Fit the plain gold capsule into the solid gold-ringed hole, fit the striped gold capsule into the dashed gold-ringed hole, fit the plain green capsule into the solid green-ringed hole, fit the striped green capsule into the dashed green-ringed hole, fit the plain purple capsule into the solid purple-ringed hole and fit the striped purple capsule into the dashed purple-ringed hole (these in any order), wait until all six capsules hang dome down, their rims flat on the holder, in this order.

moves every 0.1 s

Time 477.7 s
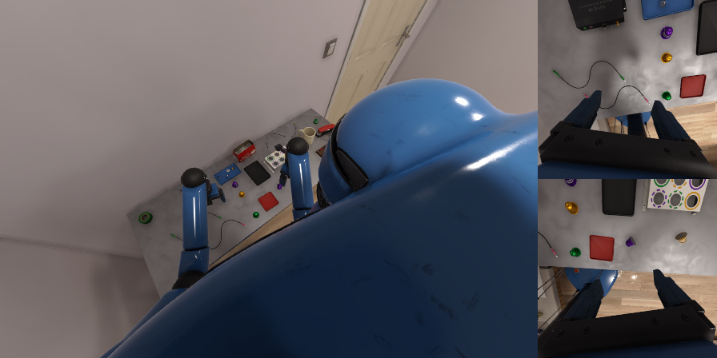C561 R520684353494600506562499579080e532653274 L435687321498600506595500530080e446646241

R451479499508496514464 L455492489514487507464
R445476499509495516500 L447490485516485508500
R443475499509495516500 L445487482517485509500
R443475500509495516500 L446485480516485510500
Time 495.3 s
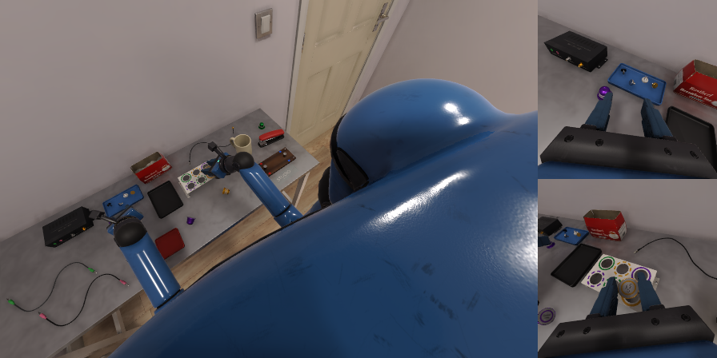C561 R432664352423557527534500594036e529652280 L356670303431556546555500583051e444652214

hold
hold
hold
L489496496500498500500
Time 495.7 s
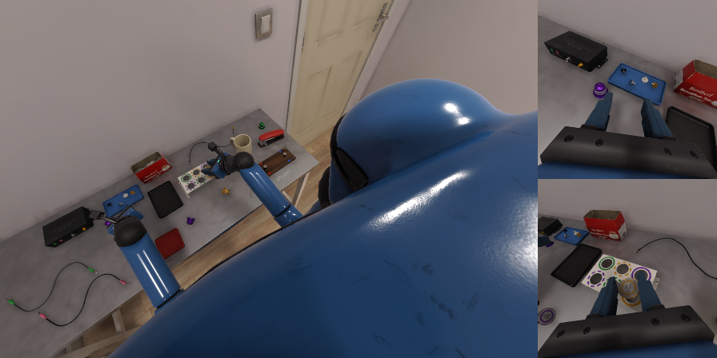C561 R432664352423557527534500594036e529652280 L356670303431556546555500583051e444652214

L477492491500495500500
L468492485500492500500
L464495483500491500500
L473503487500493500500
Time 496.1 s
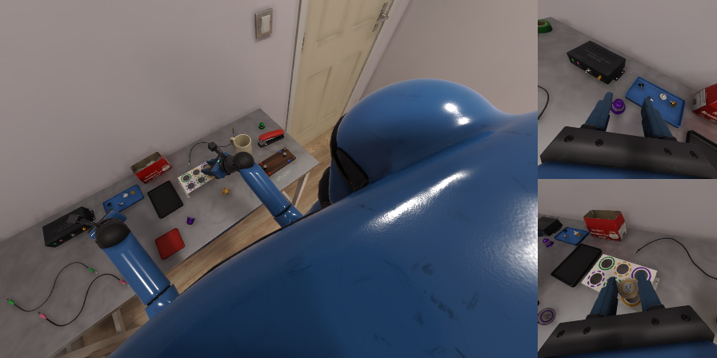C561 R432664352423557527534500594036e529652280 L342667297426556538545500589051e440651218

L486509493
L496507496
L500502499
hold
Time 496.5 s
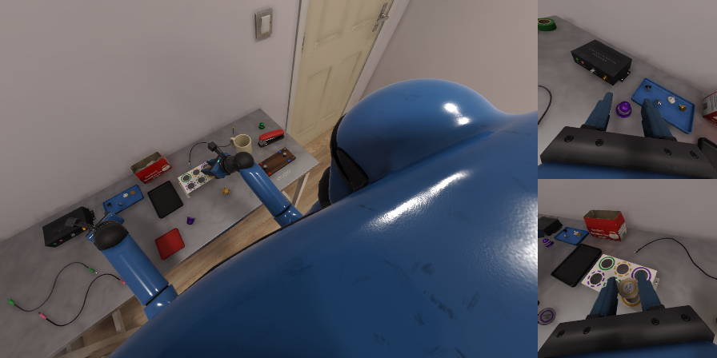C561 R431664352423557527534500594036e529652280 L339670296425556537544500590051e439651218

hold
R499507500 L497508502501499500500
R500514500 L494516503
R500516500501501500500 L492519504
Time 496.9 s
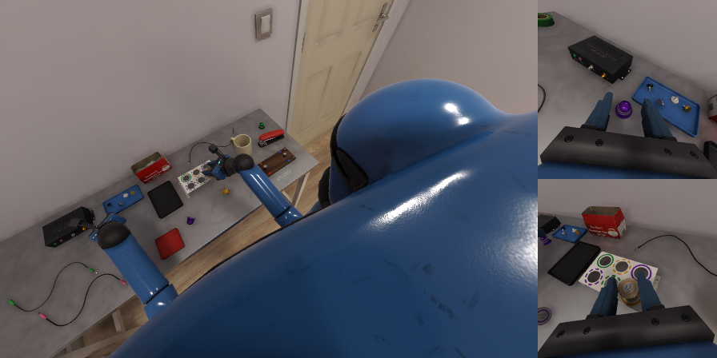C561 R431668352423557527534500594036e529652280 L338675297425555536543499590051e438651219

R500516500 L493519504
R500513500 L495515502
R501508500 L497510501
R501504500 L498504501
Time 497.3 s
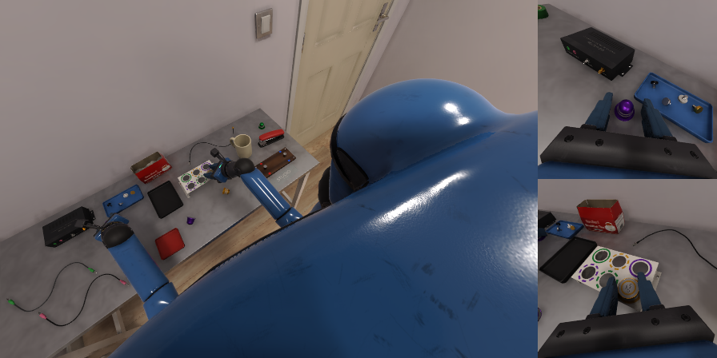C561 R431672353423557528534500594036e530653278 L336681298425555536543499590051e437651220

hold
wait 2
R500499500500500500515 L500500500500500500475
hold
hold
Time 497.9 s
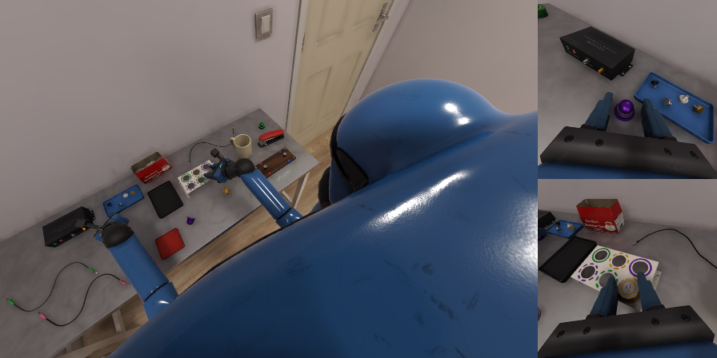C561 R431672353423557528534500594037e530653278 L335681298425555536543499590051e436651220

hold
hold
hold
hold
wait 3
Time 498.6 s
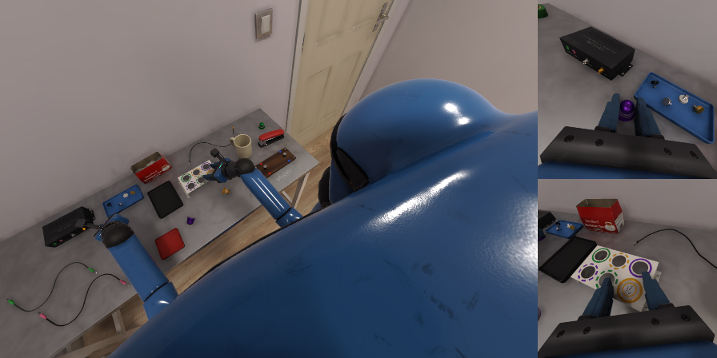C561 R431672353423557528534500594051e530653278 L335681298425555536543499590028e436651220

R501493499 L501487504503499497500
R502485497499500501500 L503475511507498493500
R501477494497499504500 L509472524515496484500
R499472491496499507500 L516475534522494475500
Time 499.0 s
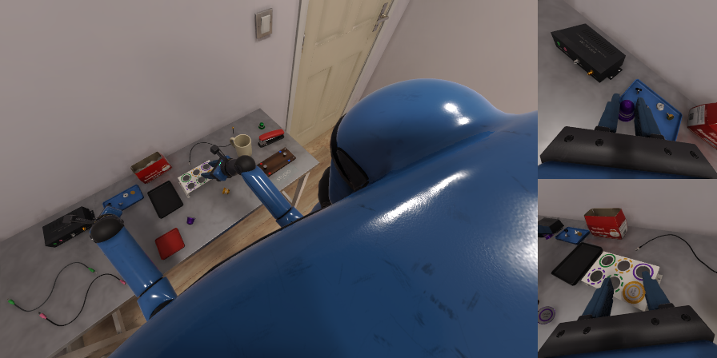C561 R432665351420555526534504594051e531653278 L338671306433561543537477590029e434650223

R495471488493499511500 L523480538525493470500
R492472485491499513500 L528487536525494468500
R491475484490499515500 L533490534524495468500
R490479484489499516500 L538490530523495467500
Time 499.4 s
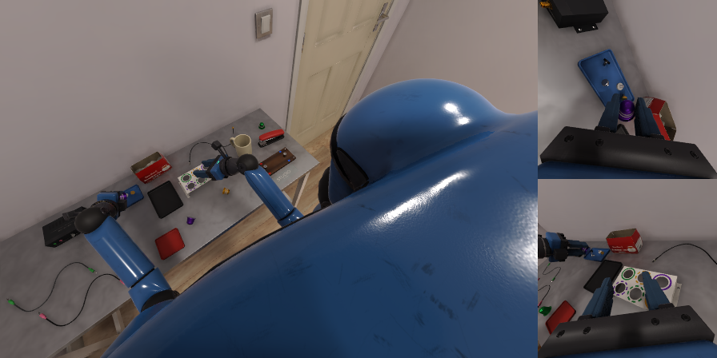C561 R428654344411541519530523593051e532653277 L351665321460567562507435575029e429647229

R490482484488500516500 L543490527522496466500
R490484484487500516500 L546490523521498465500
R489486485486500516500 L549489518520500464500
R489488486486500515500 L551487513518501463500
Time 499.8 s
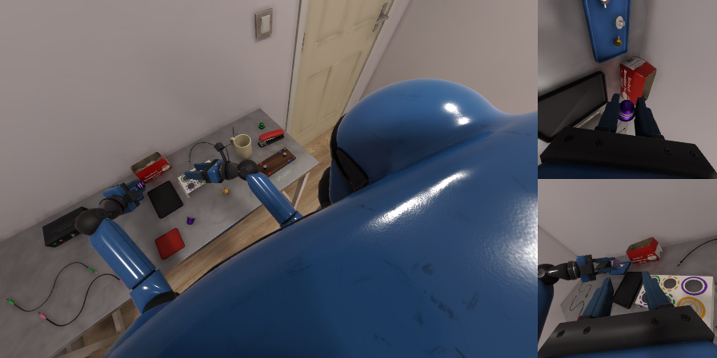C561 R424647338403521513522548585051e534653274 L372660330492558581465422552028e429648228

R488490486485500515500 L554486506517502464500
R488491487485501514500 L555486499516504464500
R487495488486501512500 L553487492514506466500
R485498490488500511500 L548489488512506471500
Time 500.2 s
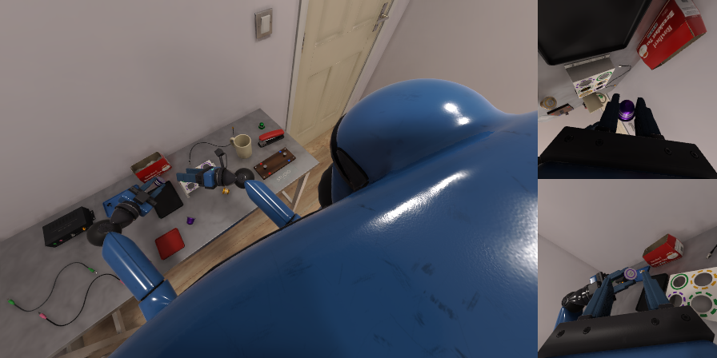C561 R418644332401504511511568572051e535652273 L395654329522535591431440540028e436650221

R487500493492500507500 L537493487509505478500
R491501496 L524497489506504485500
R495501498499500501500 L512499494
L504500498501501498500
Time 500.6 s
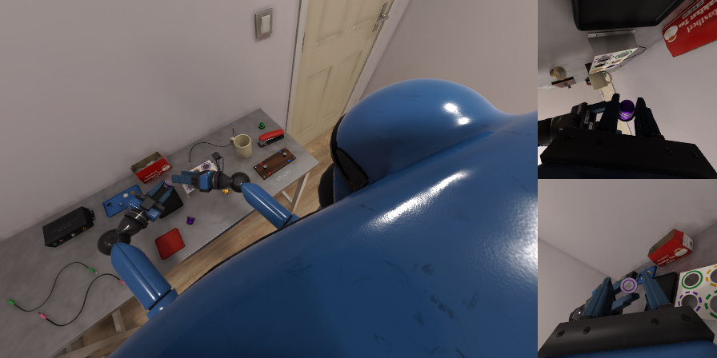C561 R414644330401500511507573568051e535653274 L404652326531523592423450539028e441652216

hold
hold
R493501498
R487503496 L500500500
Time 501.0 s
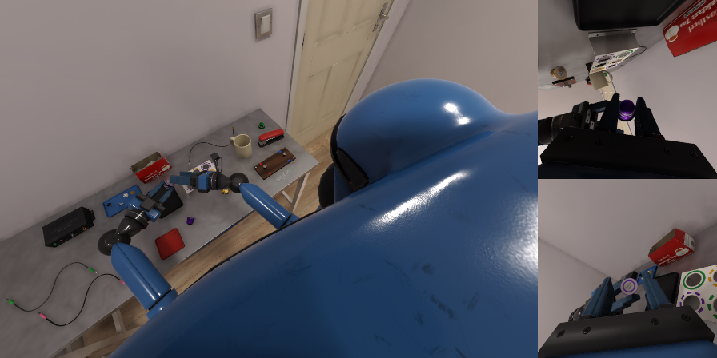C561 R413645330401500510507573568051e534653275 L404653326532523592423450539028e441652216

R484504496
R484505496
R488503497
R493502497
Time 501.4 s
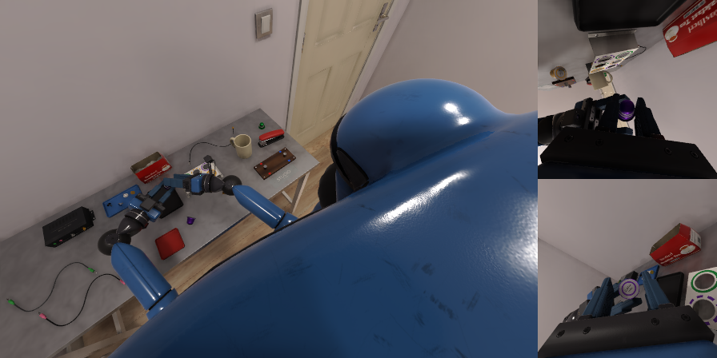C561 R407646329401500511507573568051e531653277 L404653326532523592423450539028e441652216

R497501498
hold
hold
R500500500
R500501500
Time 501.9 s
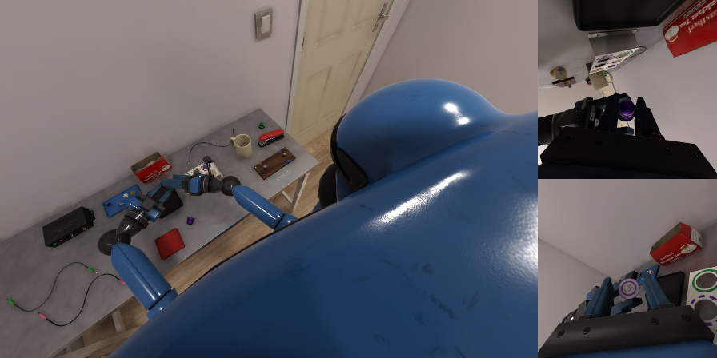C561 R406647328401500511507573568051e530653278 L404653326532523592423450539028e441652216

hold
hold
R500500500
hold
hold
R500500500500500500483
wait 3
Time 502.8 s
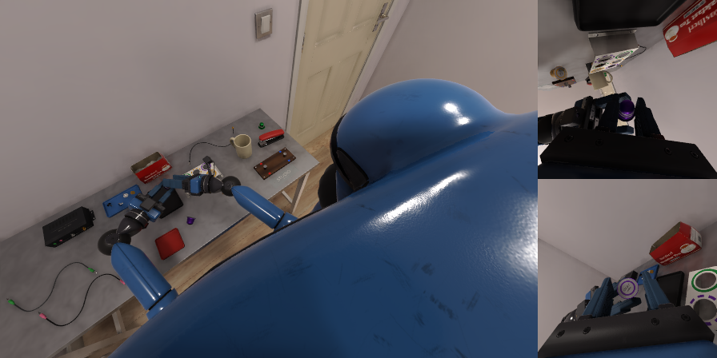C561 R406647328401500511507573568047e530653278 L404653326532523592423450539028e441652216

hold
R500500500
hold
R500500500500500500497
hold
hold
L500499500500500500523
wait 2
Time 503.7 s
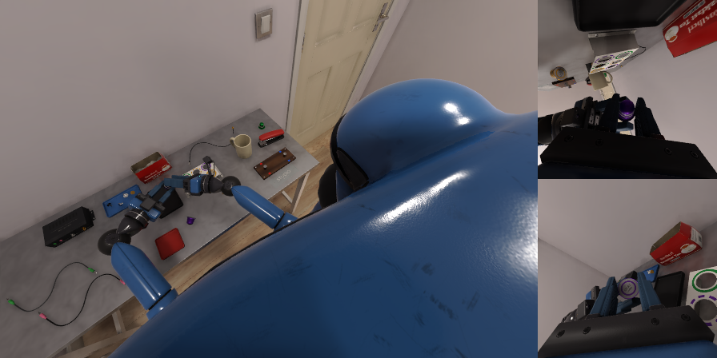C561 R406647328401500510507573568036e530653278 L404653326531524592423450539028e441652216

hold
hold
hold
hold
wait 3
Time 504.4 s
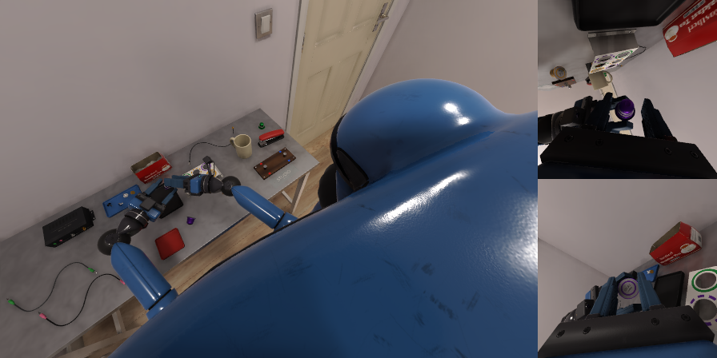C561 R406647328401500510507573568036e530653278 L404653326531523592423450539051e441652216

R505497504503500497500 L499505489496501499500
R509495508506499494500 L499511477492501498500
R509499509510498490500 L509514472484501496500
R508504509515497485500 L520516472476500495500
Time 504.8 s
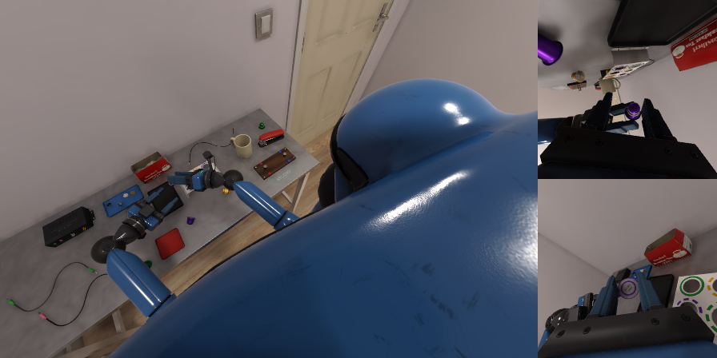C561 R409647331401511509514562577036e530653278 L406657316534538586421462548051e443652213

R506509509518497481500 L523516474472497495500
R505513508519497480500 L521513476472493495500
R504516508521497479500 L518511476472489496500
R503518507522496478500 L515510475473485497500
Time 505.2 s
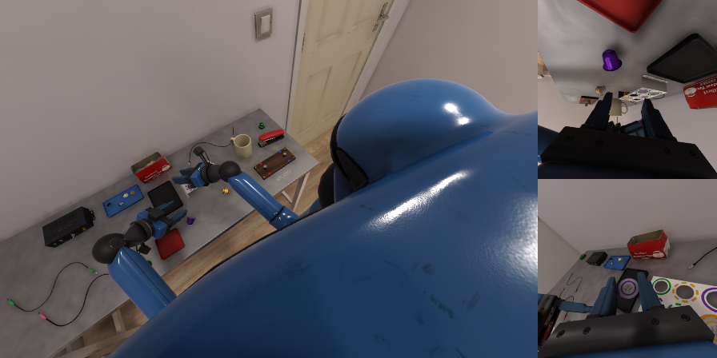C561 R411653335408538512524530592036e527652281 L415663305527569567413488547051e447652210

R502521505520496479500 L511509475475483498500
R501522505518497481500 L508508476479482499500
R501521504513498486500 L505510483485486500500
R501516502507499492500 L503512490491492500500
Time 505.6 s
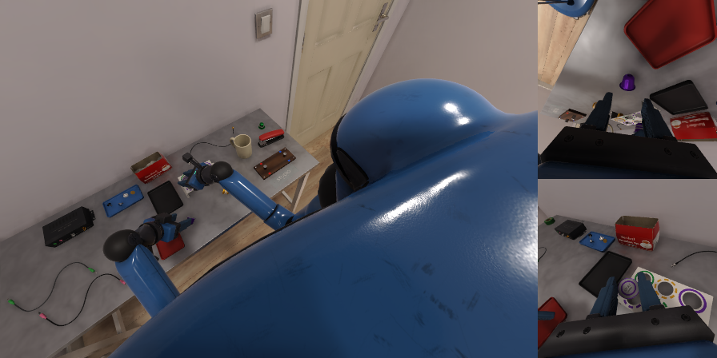C561 R412662337419555519524502597036e523652283 L418668296514585551404500527051e450653207

R500509500503500497500 L501508496496496500500
R500503499501500499500
hold
R500499500
hold
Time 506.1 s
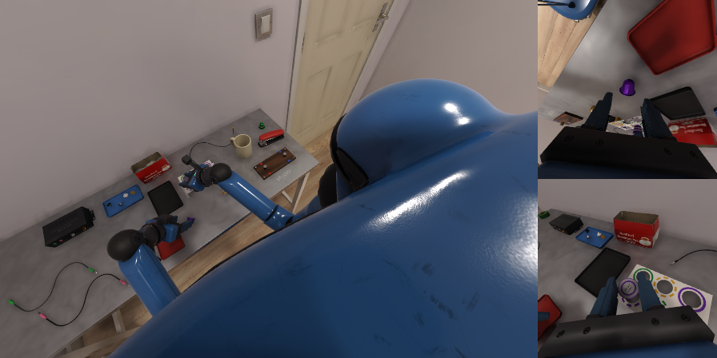C561 R411664337420557520524499597036e523652283 L418669296513586550403501525051e450653206

hold
R500507500 L500510501
R500514500 L501520503500501500500
R501516500 L501524503
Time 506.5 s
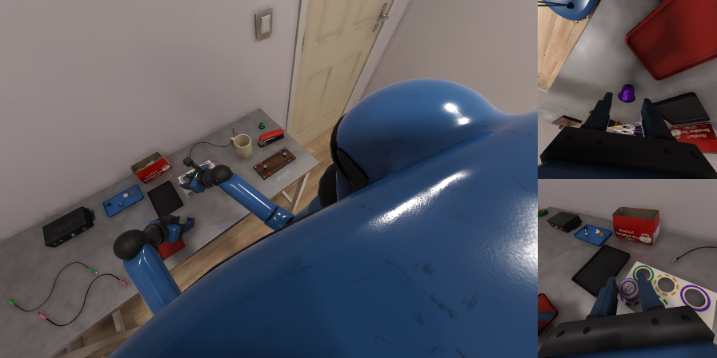C561 R411668337420557520524500597036e523652282 L418675297514586549403501526051e451653205

R500515501 L501524503501501501500
R500512500 L501519503
R500509500499499500500 L501512503500500500500
hold
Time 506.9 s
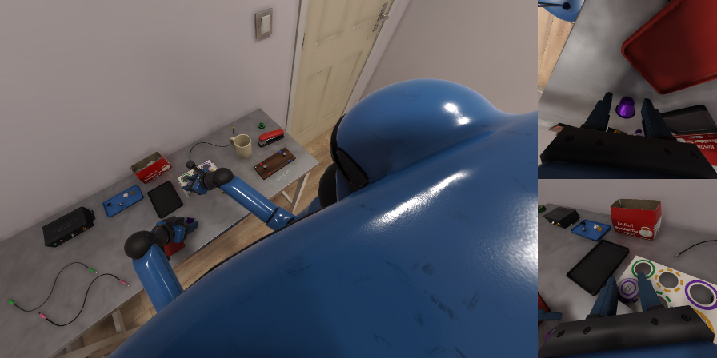C561 R411672337420557519523500597036e524652282 L419682298514586550404500526051e452653204

L500501500
hold
hold
R500500499500500500515 L500500500500500500474
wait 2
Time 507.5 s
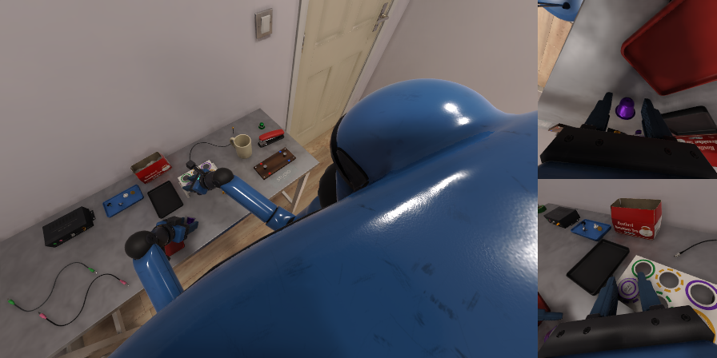C561 R411672337420557519523500597037e524652282 L418682298514586550404500526046e452653203

L500499500
hold
hold
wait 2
R503489498500500501500 L500491500
